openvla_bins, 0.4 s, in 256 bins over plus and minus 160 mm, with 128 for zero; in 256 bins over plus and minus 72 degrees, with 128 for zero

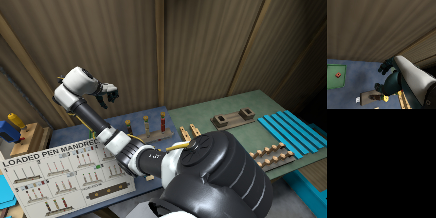R -260 -28 692, -1 71 71, 26 -68 68, 32, tips 15 23 124, 23 71 125, 6 70 125, -10 40 66, -21 39 59. Base. Head -58 45. Camera 1552, 0 -71 -71

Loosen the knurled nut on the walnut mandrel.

152 132 128 128 108 108 85 128 128 128 128 128 128 128 128 128 128 128 128 128 128 128 128 128 128 128 128
